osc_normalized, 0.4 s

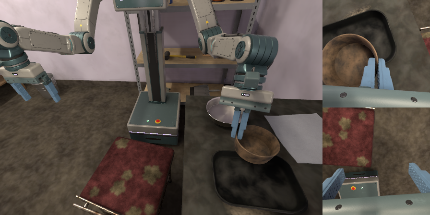R 724 -240 926, 0 0 -100, 0 -100 0, 110. L 805 404 900, 48 -8 -87, -38 -92 -13, 4. Camera 1094 258 1239, -74 -14 -66, -14 99 -6

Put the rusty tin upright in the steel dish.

[0.000, 0.000, 0.000, 0.000, 0.000, 0.000, -1.00, -0.558, -0.095, -0.016, 0.002, -0.003, 0.349, 1.00]
